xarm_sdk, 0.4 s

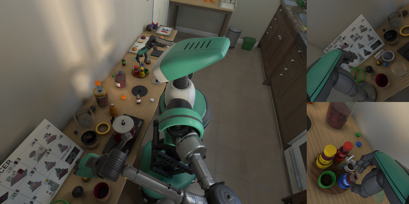R 286 -672 92, 0 0 -100, 94 34 0, 31, tips 15 24 124, 24 70 125, 6 70 125, -10 40 63, -22 39 57. L 345 391 355, 0 0 -100, -94 34 0, 96, tips 15 12 123, 21 -106 124, 4 -106 125, -13 -107 122, -28 -104 102. Base. Camera 165 606 996, 0 -66 -75, -100 -5 6
right.set_servo_cartesian([286.1, -672.4, 92.1, -179.8, 0.0, 109.6])
right.set_gripper_position(277)
right.move_thumb(14.5, 23.9, 124.1)
right.move_index(24.1, 70.3, 125.3)
right.move_middle(5.8, 70.0, 125.0)
right.move_ring(-10.2, 40.3, 62.8)
right.move_little(-21.6, 39.0, 57.0)
left.set_servo_cartesian([345.0, 391.2, 355.0, -180.0, -0.1, -109.8])
left.set_gripper_position(850)
left.move_thumb(15.1, 12.1, 123.0)
left.move_index(21.1, -105.7, 124.2)
left.move_middle(3.7, -105.8, 125.3)
left.move_ring(-12.5, -106.9, 121.6)
left.move_little(-28.1, -104.4, 102.2)
base.move(0.0, 0.0, 0.0)

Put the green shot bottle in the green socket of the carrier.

right.set_servo_cartesian([313.9, -679.7, 128.2, -179.8, 0.0, 105.3])
right.set_gripper_position(353)
right.move_thumb(14.5, 18.8, 124.1)
right.move_index(24.1, 73.7, 125.3)
right.move_middle(5.8, 73.5, 125.0)
right.move_ring(-10.3, 40.0, 65.2)
right.move_little(-20.7, 39.1, 58.9)
left.set_servo_cartesian([345.0, 391.3, 355.0, -180.0, -0.1, -109.8])
left.move_thumb(15.1, 12.0, 123.1)
left.move_middle(3.6, -106.1, 125.7)
base.move(0.1, 0.0, 0.0)
